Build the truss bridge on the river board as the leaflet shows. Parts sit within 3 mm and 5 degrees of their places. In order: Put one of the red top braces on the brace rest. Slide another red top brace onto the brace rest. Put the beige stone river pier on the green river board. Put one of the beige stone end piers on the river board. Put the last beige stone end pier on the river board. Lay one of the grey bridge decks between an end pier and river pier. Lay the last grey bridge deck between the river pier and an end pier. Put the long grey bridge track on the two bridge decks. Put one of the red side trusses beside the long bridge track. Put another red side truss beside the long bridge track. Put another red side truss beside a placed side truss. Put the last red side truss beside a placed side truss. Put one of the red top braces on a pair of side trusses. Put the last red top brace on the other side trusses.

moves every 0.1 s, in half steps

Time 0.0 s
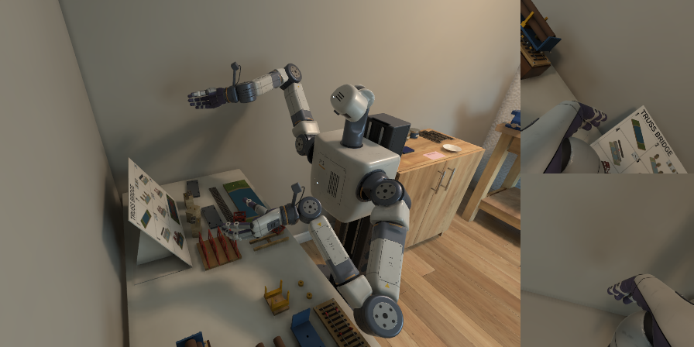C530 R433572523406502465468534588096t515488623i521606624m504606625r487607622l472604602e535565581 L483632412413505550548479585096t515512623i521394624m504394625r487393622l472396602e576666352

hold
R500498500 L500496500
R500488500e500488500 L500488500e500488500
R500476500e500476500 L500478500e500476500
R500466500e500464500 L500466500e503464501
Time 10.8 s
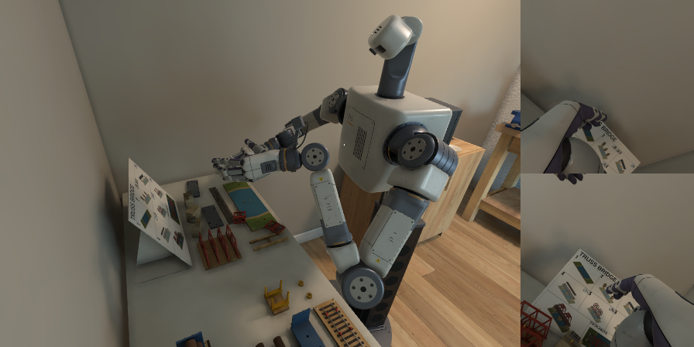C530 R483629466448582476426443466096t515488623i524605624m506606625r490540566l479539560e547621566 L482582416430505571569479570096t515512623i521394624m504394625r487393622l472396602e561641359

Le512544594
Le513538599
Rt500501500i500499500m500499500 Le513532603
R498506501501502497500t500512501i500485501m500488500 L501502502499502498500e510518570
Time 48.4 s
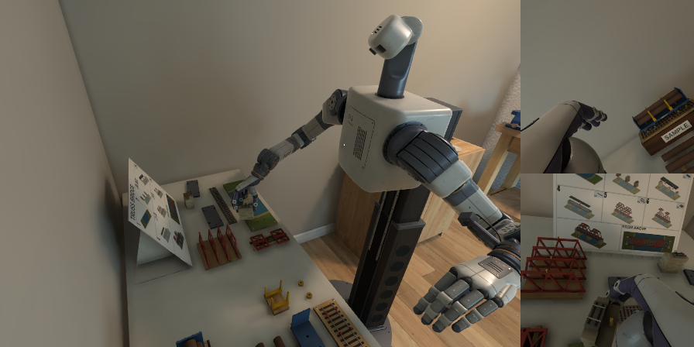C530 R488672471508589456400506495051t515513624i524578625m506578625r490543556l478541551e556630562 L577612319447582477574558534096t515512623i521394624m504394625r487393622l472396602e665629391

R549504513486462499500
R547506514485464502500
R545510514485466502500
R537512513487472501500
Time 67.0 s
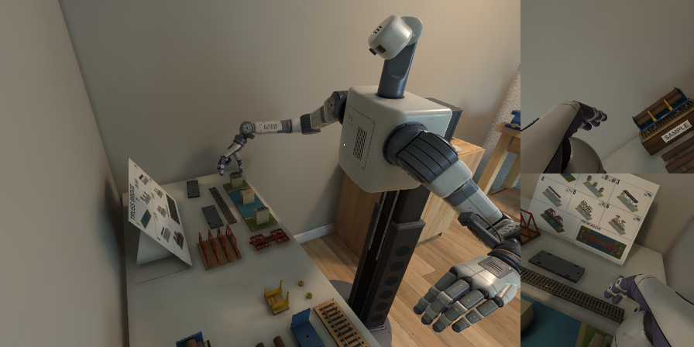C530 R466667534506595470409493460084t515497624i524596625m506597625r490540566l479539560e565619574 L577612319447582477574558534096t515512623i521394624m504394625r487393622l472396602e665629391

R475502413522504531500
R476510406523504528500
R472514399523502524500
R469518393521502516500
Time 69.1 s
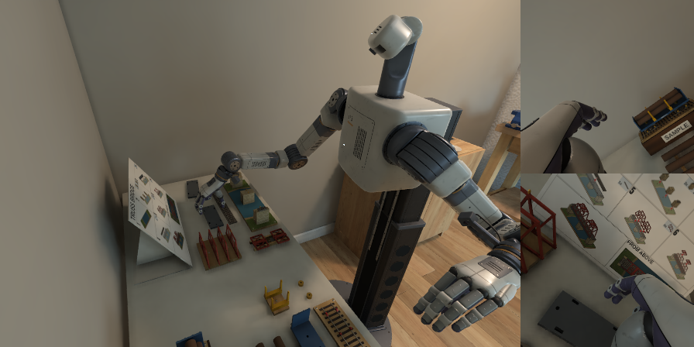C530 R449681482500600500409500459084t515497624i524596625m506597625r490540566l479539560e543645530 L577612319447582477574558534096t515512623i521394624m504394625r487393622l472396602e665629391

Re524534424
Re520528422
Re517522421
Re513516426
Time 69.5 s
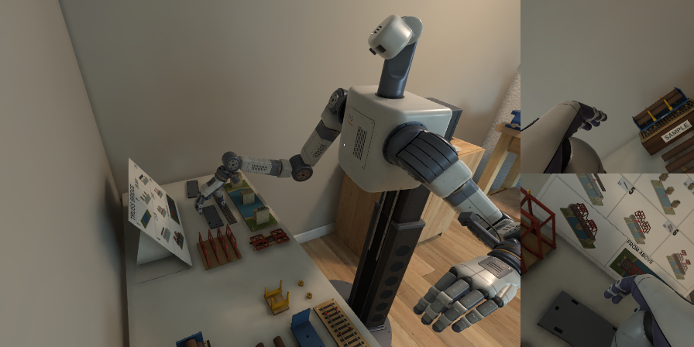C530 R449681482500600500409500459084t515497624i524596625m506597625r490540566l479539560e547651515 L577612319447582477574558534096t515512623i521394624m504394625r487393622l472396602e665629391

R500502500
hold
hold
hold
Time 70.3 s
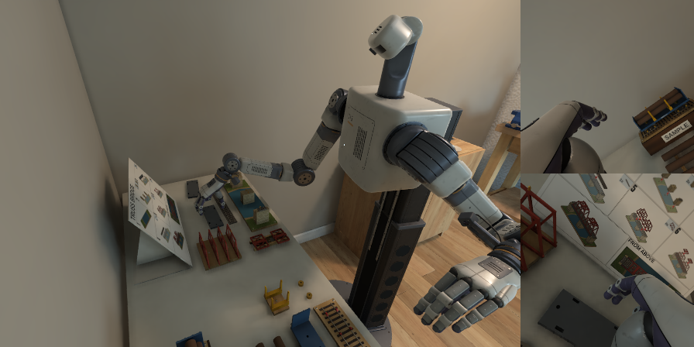C530 R450682482500600500409500459079t515500624i524594625m506594625r490540566l479539560e549652510 L577612319447582477574558534096t515512623i521394624m504394625r487393622l472396602e665629391

R501540502t500505500i500495500m500495500e502498531
R500536500t500505500i500495500m500495500e502498527
R500526500t500505500i500495500m500495500e499498522
Rt500505500i500495500m500495500
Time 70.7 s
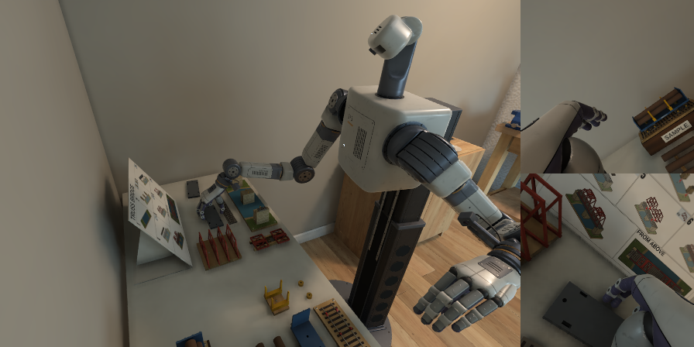C530 R450689482500600500409500459067t515506624i524587625m506588625r490540566l479539560e549651516 L577612319447582477574558534096t515512623i521394624m504394625r487393622l472396602e665629391

R500504500t500504500i500495500m500495500
Rt500504500i500495500m500495500
Rt500504500i500495500m500495500
Rt500504500i500495500m500495500
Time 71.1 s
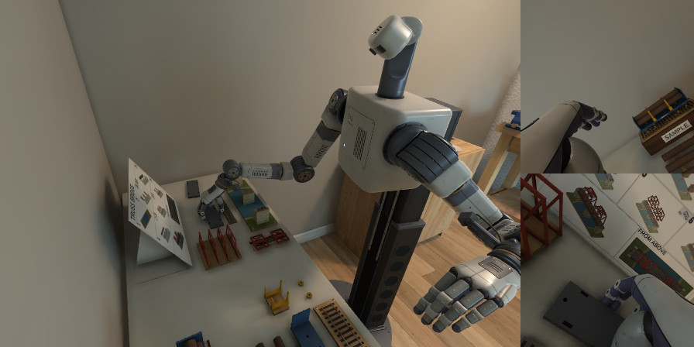C530 R450690482500600500409500459057t515510624i524582625m506582625r490540566l479539560e549651516 L577612319447582477574558534096t515512623i521394624m504394625r487393622l472396602e665629391

Rt500504500i500495500m500495500
Rt499500500i500499500m500499500
Rt500508499i500497499m500497499r500500499l500501499
Rt501517498i499494499m500494498r500500497l501500497
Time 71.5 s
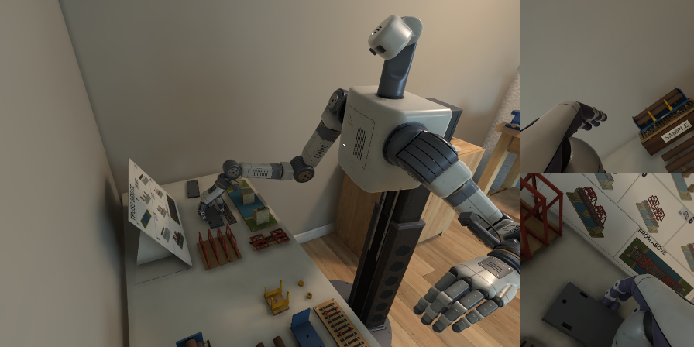C530 R450690482500600500409500459054t515511624i524580625m506580625r490540565l479539559e549651516 L577612319447582477574558534096t515512623i521394624m504394625r487393622l472396602e665629391

Rt502522497i499491499m500491498
Ri499490499r500500497l501500497
Rt501521497i499488499m500489498r500500497l501500497
hold
R500494500r500500497l500500498
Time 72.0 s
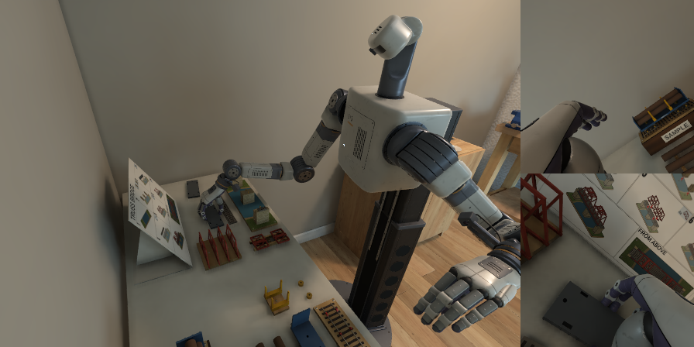C530 R450690482500600500409500459052t515513624i524579625m506580625r491540561l480539556e549651516 L577612319447582477574558534096t515512623i521394624m504394625r487393622l472396602e665629391

R501484502r499500497l500500498
R509470511500500507500
R521458525500500516500r500501498l500501498
R532454539501500525500
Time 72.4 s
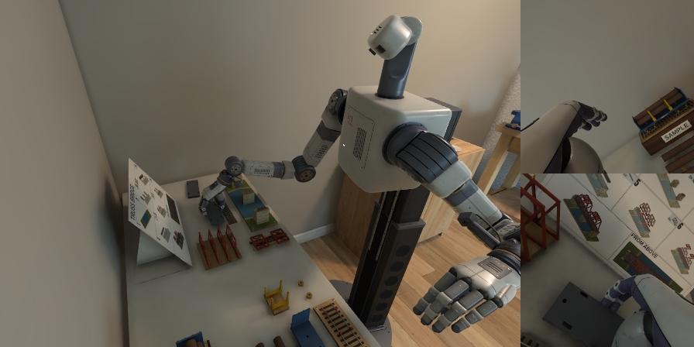C530 R451685485495600500409495459052t515512624i524579625m506579625r490540558l479539553e552652519 L577612319447582477575558534096t515512623i521394624m504394625r487393622l472396602e665629391

R539456549500500532500
R545458555499500535500r499501499l500501499
R549458562499500538500
R553456569501500530500
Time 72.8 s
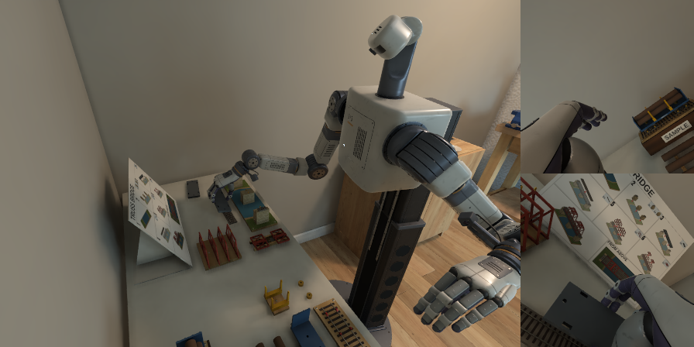C530 R459675495471596500413474459052t515512624i524579625m506579625r490541557l479541552e570654529 L577612319447582477574558534096t515512623i521394624m504394625r487393622l472396602e665629391

R557456576r500501499l500501499
R553456580500500496500
R546462577499500478500
R542468570499500466500r500502499
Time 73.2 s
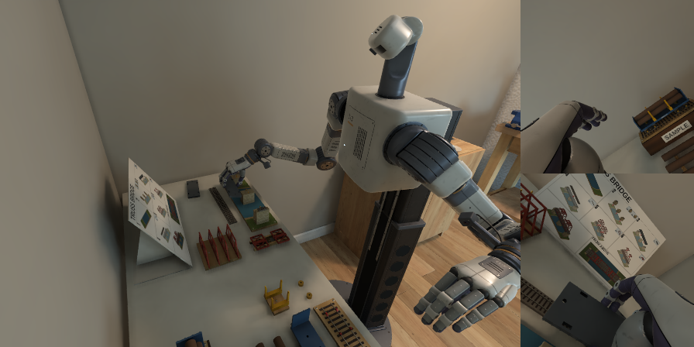C530 R470667511470596500413473459052t515512624i524579625m506579625r490542556l478542551e580649543 L578612319447582477574558534096t515512623i521394624m504394625r487393622l472396602e665629391

R539476563500500461500
R535490556500500463500
R529506550501500469500e488478532
R521518536501500478500
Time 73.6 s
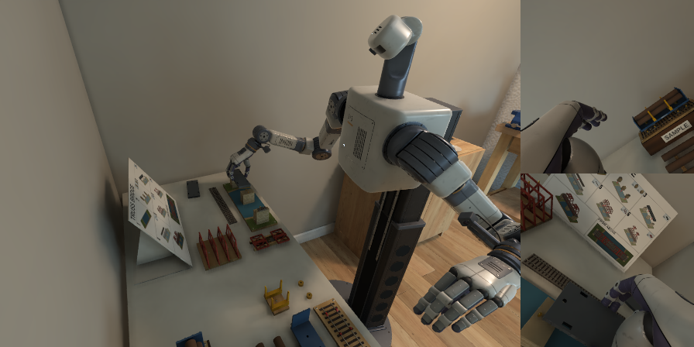C530 R478665522494600500409494459052t515512624i524579625m506579625r490543555l478542551e577642554 L577612319447582477574558534096t515512623i521394624m504394625r487393622l472396602e665629391

R511522519499500487500
R504518507500500493500
hold
R500502500
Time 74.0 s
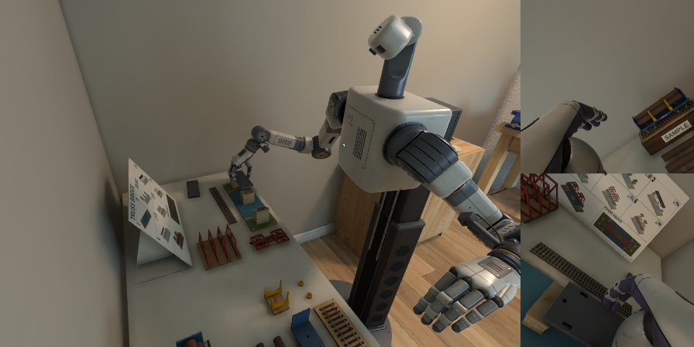C530 R480668525500600500409501459052t515512624i524579625m506579625r490543555l478542551e577642554 L577612319447582477574558534096t515512623i521394624m504394625r487393622l472396602e665629391

hold
hold
R500502500498502501500
R500504500
R500506500
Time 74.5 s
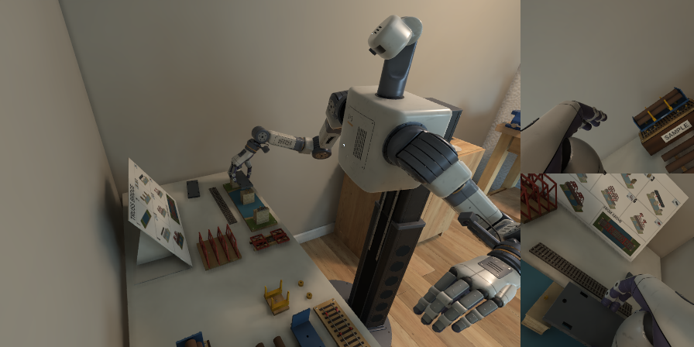C530 R480668525500600500409500459052t515512624i524579625m506579625r490543555l478542551e577642554 L577612319447582477575558534096t515512623i521394624m504394625r487393622l472396602e665629391

hold
R500504500
R500504500
R500506500
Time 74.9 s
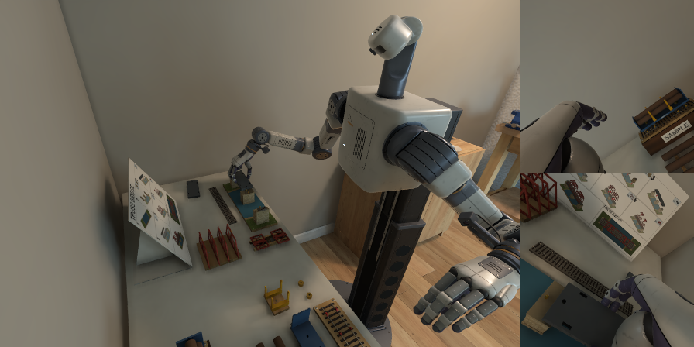C530 R480669525500600500409500460052t515512624i524579625m506579625r490543555l478542551e578642554 L577612319447582477574558534096t515512623i521394624m504394625r487393622l472396602e665629391

R500506500
R500508500
R500510500
R500514500
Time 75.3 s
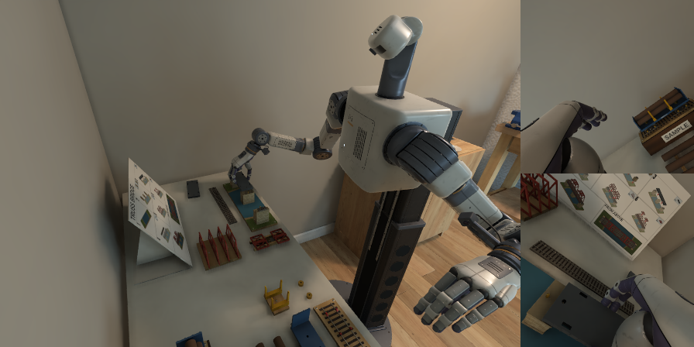C530 R479671525500600500409500460052t515512624i524579625m506579625r490543555l478542551e578643553 L577612319447582477574558534096t515512623i521394624m504394625r487393622l472396602e665629391

R500514500
R501512502
R500508500
hold
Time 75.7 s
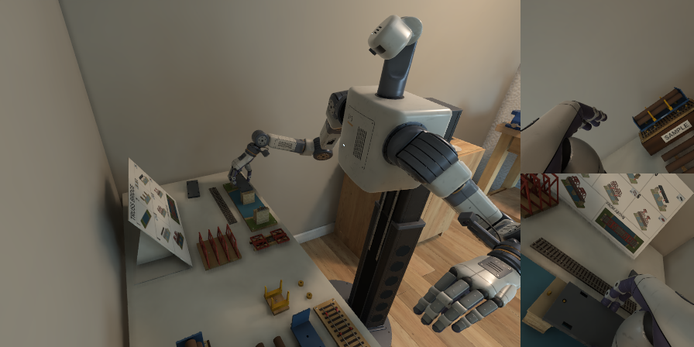C530 R479673525500600500409500460052t515512624i524579625m507579625r490543555l478542551e579643553 L577612319447582477574558534096t515512623i521394624m504394625r487393622l472396602e665629391

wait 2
Rt502522497m499490498
Rt502516498i500492499m499492498
Rt501506500i500497500m500497500
Rt500499500i500501500m501501500
Rt500497500i500503500m501503500
Rt500495500i500505500m500505500
Rt500484500i500518500m500517500r500498504l500498504
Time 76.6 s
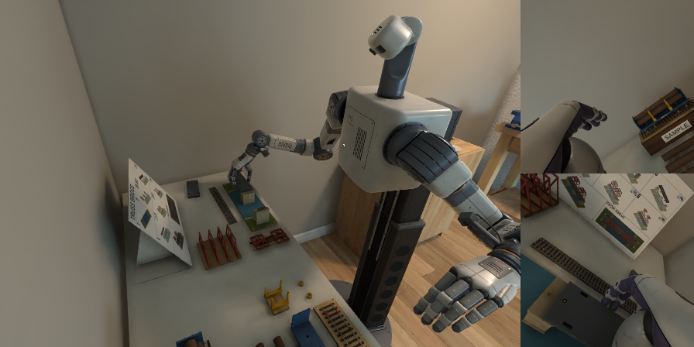C530 R479673525500600500409500460058t515509624i524582625m507582625r490543555l478542551e579643553 L577612319447582477574558534096t515512623i521394624m504394625r487393622l472396602e665629391

Rt500487500i500515500m500514500l500499503
Rt500491500r500498507l501498506
Rt500499500i500501500
Rr500500503l500500503
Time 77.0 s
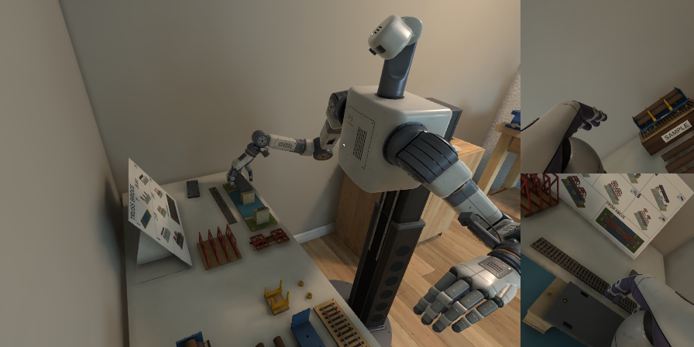C530 R479673525500600500409500460085t515497625i524597626m507596625r490541562l479539556e579643553 L577612319447582477574558534096t515512623i521394624m504394625r487393622l472396602e665629391

R500498500i500499500r500500502l500500502
R500488500r500500502l500500502
R497476502499500503500
R481464504501502509500r500500502
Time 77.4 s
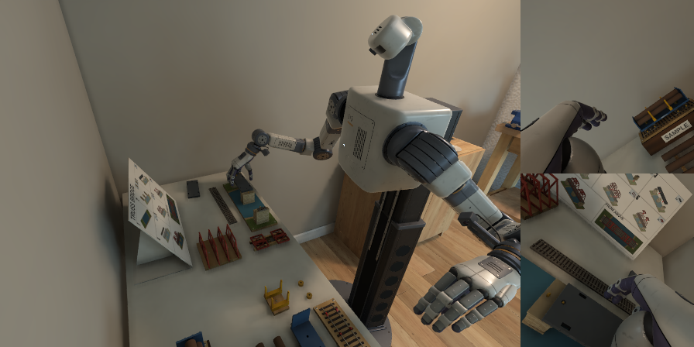C530 R479671525499600499409499460084t515497625i524596626m507596625r490541564l478539559e578643553 L577612319447582477574558534096t515512623i521394624m504394625r487393622l472396602e665629391

R463460507503504517500
R440468511506504527500r500499501
R423482514507506533500
R410496517506506535500
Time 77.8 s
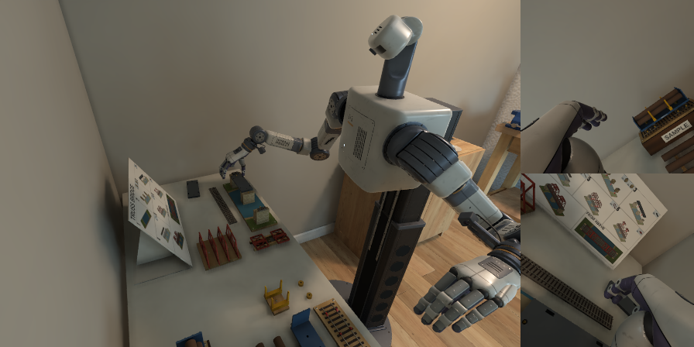C530 R468665527483599503409486462084t515497625i524596626m507596625r490540566l478539559e574643552 L577612319447582477574558534096t515512623i521394624m504394625r487393622l472396602e665629391

R404504518505506534500
R396512520503506526500
R392516520501508513500e423502466
R389520520497508495500e396488467
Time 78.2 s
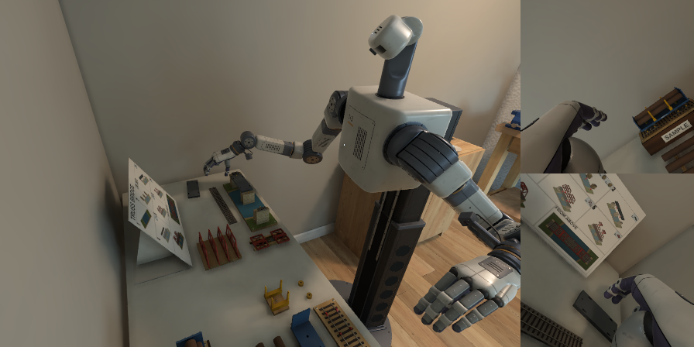C530 R447666531467594506411471466084t515497625i524596626m507596625r490540566l478539559e563645546 L577612319447582477575558534096t515512623i521394624m504394625r487393622l472396602e665629391

R387524521495508480500
R394528519492508470500
R403532519492506466500
R417540515492506466500
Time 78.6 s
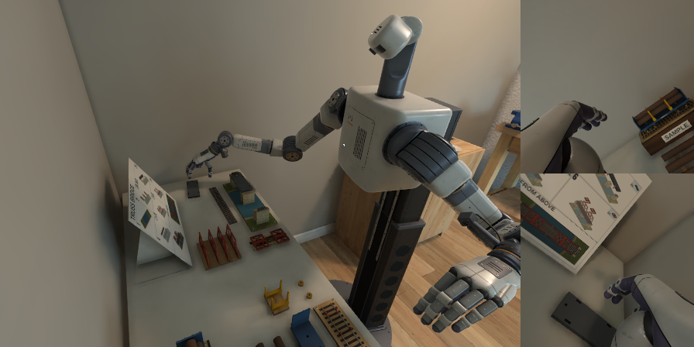C530 R426672535485599503405486471084t515497625i524596626m507596625r490540566l478539559e537636540 L577612319447582477575558534096t515512623i521394624m504394625r487393622l472396602e665629391

R434544513495504471500
R459542505496504481500
R482532501499502491500
R497518499
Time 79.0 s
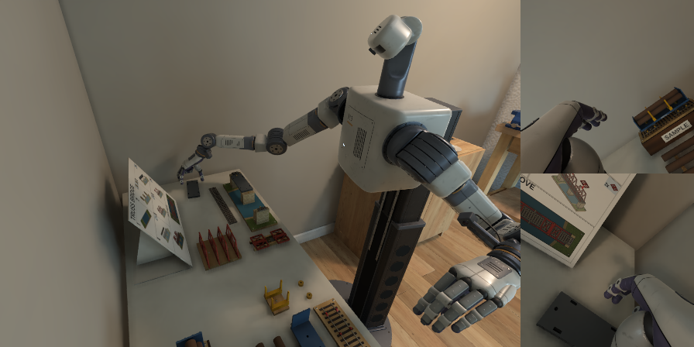C530 R417680537500600500403500474084t515497625i524596626m507596625r490540566l478539559e521625534 L577612319447582477575558534096t515512623i521394624m504394625r487393622l472396602e665629391

R501506502500500500500
hold
hold
hold
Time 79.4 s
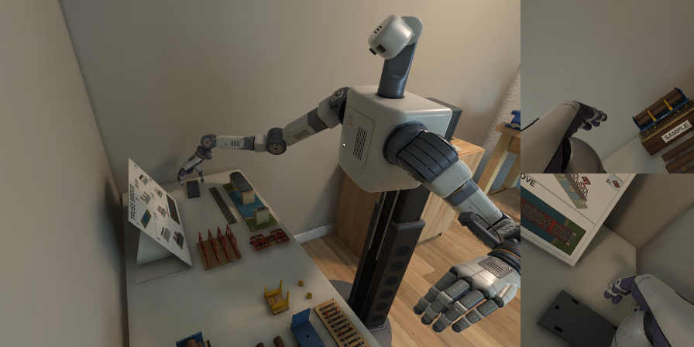C530 R417681537500600500403500474084t515497625i524596626m507596625r490540566l478539559e521625534 L577612319447582477574558534096t515512623i521394624m504394625r487393622l472396602e665629391

R500508500t500504500i500496500m499495500
R500518500
R499532498i500496500m500495500
R499540498t500503500i500496500m500495500
